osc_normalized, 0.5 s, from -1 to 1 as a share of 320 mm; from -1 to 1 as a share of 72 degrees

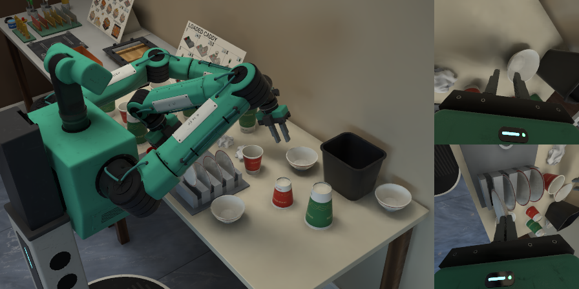R 341 -77 191, 36 -36 -86, 93 6 36, 2. L 723 -153 98, 14 -39 -91, 29 -86 41, 30. Camera -394 -1207 1191, 50 64 -59, 77 -64 -5

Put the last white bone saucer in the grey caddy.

[0.007, 0.013, -0.120, 0.001, 0.002, 0.016, 0.99, 0.005, -0.048, -0.075, 0.000, 0.000, 0.000, 0.45]
